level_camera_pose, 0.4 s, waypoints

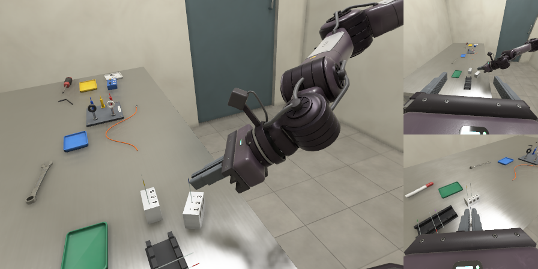R -33 302 375, -82 55 15, 17 -1 99, 5. L 81 75 8, -46 24 86, 89 11 44, 110. Camera 397, -5 49 87, 100 9 0
R492575344418555515517499599005 L520519252454524586589511544110

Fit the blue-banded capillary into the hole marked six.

R486583345417555514517500599007
